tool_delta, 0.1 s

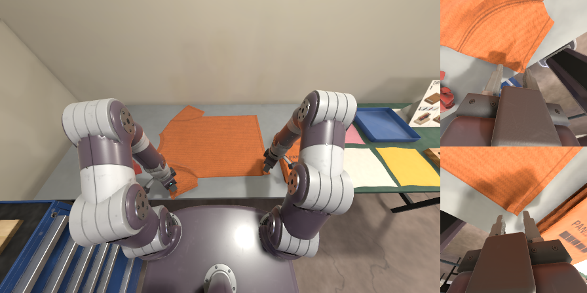R 256 693 365, 0 100 0, 65 0 76, 41. L -240 694 264, 0 100 1, 68 1 -73, 45. Base. Head 0 54. Camera 1566, 0 81 58, 100 0 0

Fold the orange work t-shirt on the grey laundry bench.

R499502503500500484500 L501499504500500516497
